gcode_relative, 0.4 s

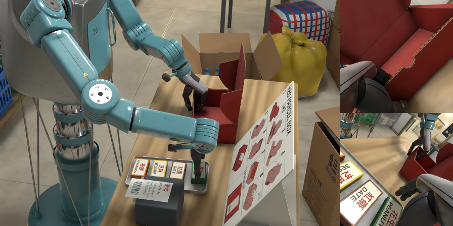R 506 -296 36, 0 1 -100, -12 99 1, 93, tips 15 -7 124, 21 101 126, 4 101 126. L 439 29 24, -13 -1 -99, -99 -10 13, 3, tips 17 -38 123, 22 -56 124, 6 -55 124. Base. Camera 660 -1488 1020, -16 82 -55, 98 20 0

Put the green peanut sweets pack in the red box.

T1 G91 G1 X0.1 Y-0.1 Z-5.8 A0.0 B0.0 C0.0 S92.1
T1 M100 (thumb) 0.0 1.0 -0.1
T1 M100 (index) 0.0 -1.0 0.0
T1 M100 (middle) 0.0 -1.1 0.0
T2 G91 G1 X0.0 Y0.0 Z0.0 A0.0 B0.0 C0.0 S29.8
T2 M100 (thumb) -1.1 12.7 1.3
T2 M100 (index) 0.1 -12.6 1.0
T2 M100 (middle) -1.0 -12.6 1.1
